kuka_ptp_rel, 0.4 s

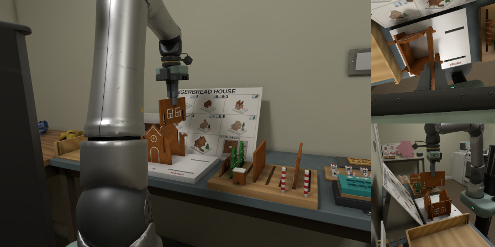R joints -24 13 -6 85 1 83 28, 495 158 230, 0 0 -100, -17 -99 0, 6. Torso joints 400. Base. Camera -213 -270 299, 87 47 -18, 47 -88 -4

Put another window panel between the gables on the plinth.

PTP_REL {A1 0.11, A2 0.92, A3 1.48, A4 2.35, A5 -0.30, A6 -3.23, A7 -7.65}
GRIP(5.0)
